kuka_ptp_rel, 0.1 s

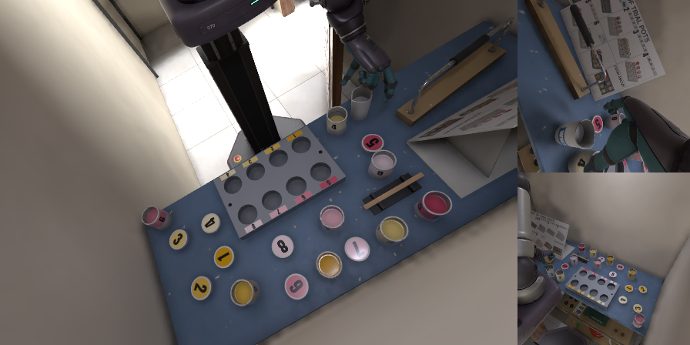R joints -41 58 11 122 49 -46 -39, 366 249 126, 14 -28 -95, 88 47 -1, 96, tips 15 -12 123, 23 106 124, 6 106 125, -10 40 66, -21 39 60. Torso joints 875. Base. Camera 733 -88 697, -47 -2 -88, 43 87 -25

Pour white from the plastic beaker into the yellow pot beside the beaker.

PTP_REL {A1 -0.74, A2 0.14, A3 -0.36, A4 0.06, A5 0.14, A6 -0.28, A7 0.09}
